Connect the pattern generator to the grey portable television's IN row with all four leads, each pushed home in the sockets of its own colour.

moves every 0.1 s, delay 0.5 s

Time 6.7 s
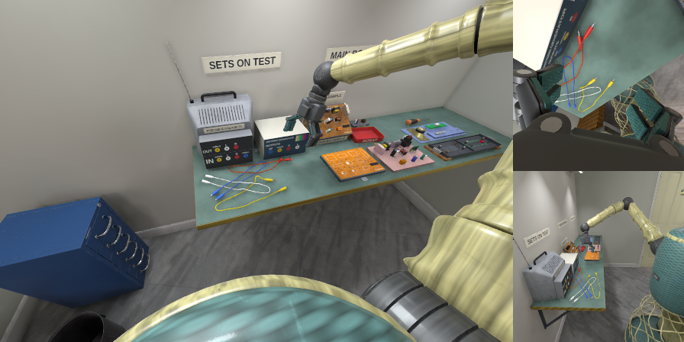C545 R539612402473595486561506421103e622505326

R484528516509506488500e429492519
R490531516507506490500e436500519
R496528512505504493500e455506516
R500523507e475507511
R501512502501501500500e490505505
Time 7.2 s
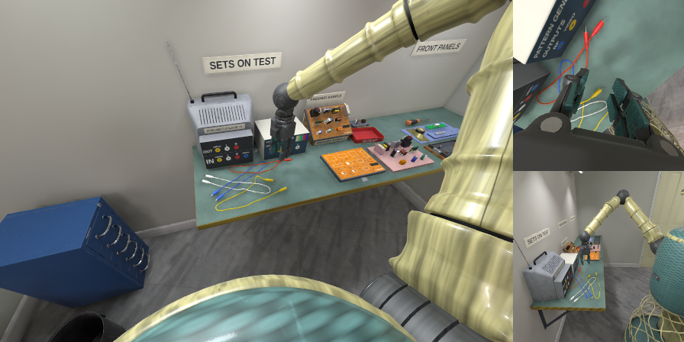C545 R521626399503600504562501421044e591493338

R500503500e498501501
hold
hold
R500500500500500500474
R500502500
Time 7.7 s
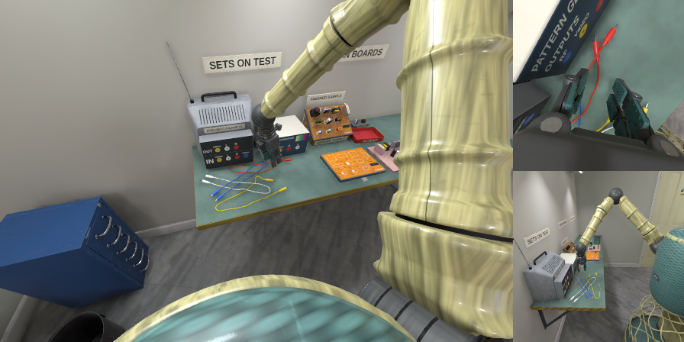C545 R516641406520597513555500417044e563494347

R500504500
R500505500
R500505500
R500505499
R500505499
